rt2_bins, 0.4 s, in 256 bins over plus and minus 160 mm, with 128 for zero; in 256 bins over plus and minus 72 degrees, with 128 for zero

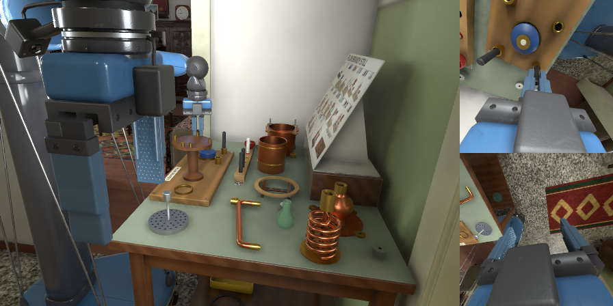R 477 -541 1042, 0 0 -100, 0 -100 0, 94. L 321 212 863, 0 0 -100, -97 -26 0, 11. Base. Camera 613 -764 1176, -17 92 -35, 98 19 2

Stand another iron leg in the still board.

0 128 128 128 128 128 128 0 128 128 128 128 128 128 195 128 128 128
